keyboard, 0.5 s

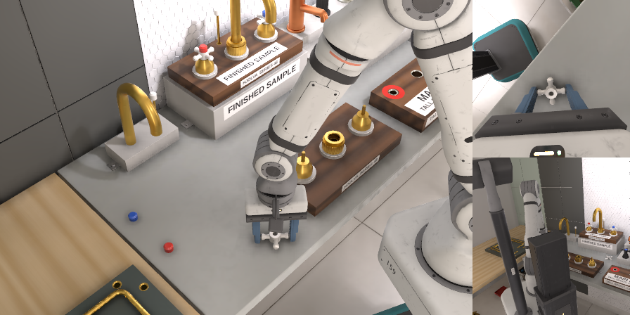R 51 881 649, 1 100 0, -100 1 -4, 58. Base. Camera 894, -2 71 70, 100 3 0

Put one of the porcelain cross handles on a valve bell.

> r20 w2 x11
